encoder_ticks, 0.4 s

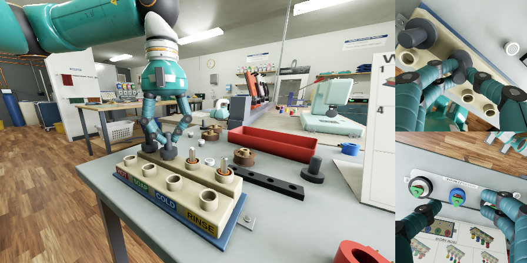R joints 102 89 -65 116 115 -101 -68, 361 -292 242, 1 0 -100, -52 86 0, 49, tips 0 -34 146, 12 33 147, -12 33 147. L joints 47 90 -29 132 -82 93 16, 314 313 95, 1 -1 -100, 77 -64 1, 7, tips 0 13 145, 12 -12 146, -12 -10 146. Torso joints 483. Base. Camera 172 67 186, 66 70 -28, 73 -68 0
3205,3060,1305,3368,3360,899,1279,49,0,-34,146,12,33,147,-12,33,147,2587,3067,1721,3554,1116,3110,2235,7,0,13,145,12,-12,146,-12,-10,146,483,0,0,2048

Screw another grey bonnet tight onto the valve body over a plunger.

3206,3058,1305,3368,3360,898,1280,50,0,-35,146,12,33,147,-12,33,147,2569,3055,1745,3553,1109,3130,1660,0,0,0,140,12,-2,142,-12,-3,143,483,0,0,2048
